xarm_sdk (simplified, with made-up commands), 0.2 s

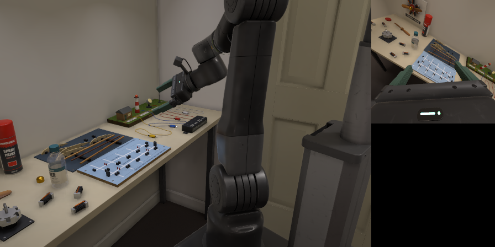R 478 -92 319, 75 41 -51, 63 -66 40, 110. Base. Camera -296 523 617, 67 -65 -37, -69 -72 1
arm.set_servo_cartesian([477.7, -92.2, 318.9, 142.3, -49.7, 74.3])
arm.set_gripper_position(850)
base.move(0.0, 0.0, 0.0)

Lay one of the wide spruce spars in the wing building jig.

arm.set_servo_cartesian([477.6, -92.0, 318.9, 142.2, -49.7, 74.3])
base.move(48.6, -32.9, 3.4)
